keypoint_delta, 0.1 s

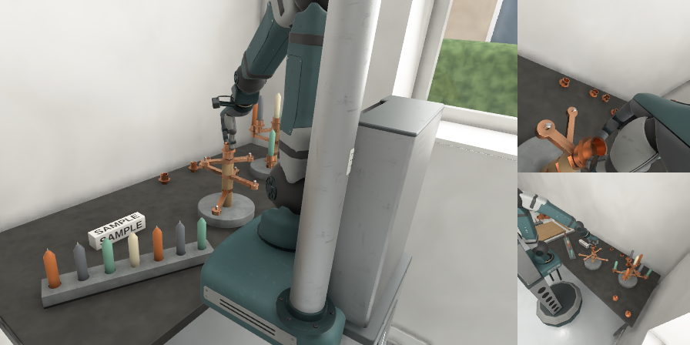R -65 343 986, 0 100 0, -36 0 93, 13, tips 12 27 125, 16 65 125, 7 45 70. Base. Camera 1342, 3 40 92, 100 -7 0

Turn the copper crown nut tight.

R500500500501499496498499504t505498500i499502500m500500499 B500500500
